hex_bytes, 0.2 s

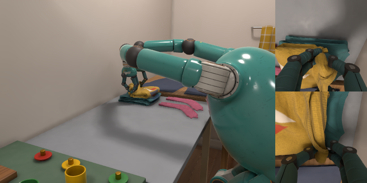R 6 347 1459, -1 100 2, -91 -2 42, 4, tips 0 -13 144, 12 9 145, -12 7 146. L -38 349 1325, 10 99 13, -90 3 43, 2, tips 0 12 144, 12 -6 145, -12 -8 147. Base. Camera 425, 0 26 97, 100 1 0

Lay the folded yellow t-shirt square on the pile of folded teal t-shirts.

7FA816840812808800FFF80080080080080080080080080080B81683D8298017F2FFF800800800800800800800800800800800800
